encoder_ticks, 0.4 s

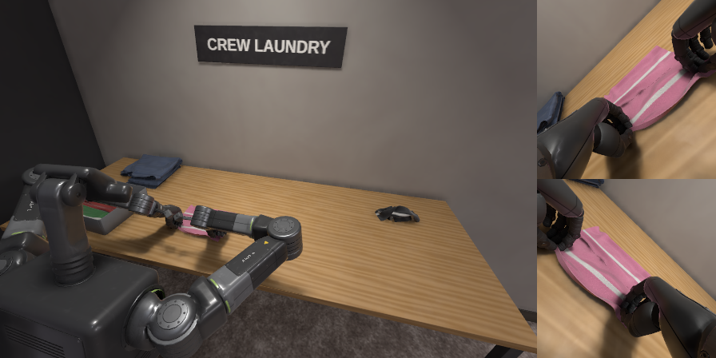R joints 108 33 -100 116 -128 74 -97, 527 -59 13, 5 1 -100, 99 14 5, 0, tips 17 46 119, 21 60 124, 4 59 123, -12 61 122, -28 62 110. L joints 122 41 -117 119 55 -59 83, 530 126 13, 5 -1 -100, -99 15 -5, 0, tips 17 -47 119, 21 -60 124, 4 -59 123, -13 -61 122, -28 -63 109. Torso joints 153. Base. Camera -155 -466 733, 84 22 -50, 27 -96 2
3279,2421,910,3364,588,2888,948,0,17,46,119,21,60,124,4,59,123,-12,61,122,-28,62,110,3437,2518,716,3402,2673,1372,2991,0,17,-47,119,21,-60,124,4,-59,123,-13,-61,122,-28,-63,109,153,0,0,2048

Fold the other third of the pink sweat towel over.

3279,2418,911,3354,592,2884,941,0,17,57,115,20,49,120,4,55,122,-12,55,122,-27,58,110,3434,2512,718,3388,2678,1377,2983,0,17,-57,115,20,-48,121,4,-54,122,-13,-57,122,-28,-59,109,153,0,0,2048
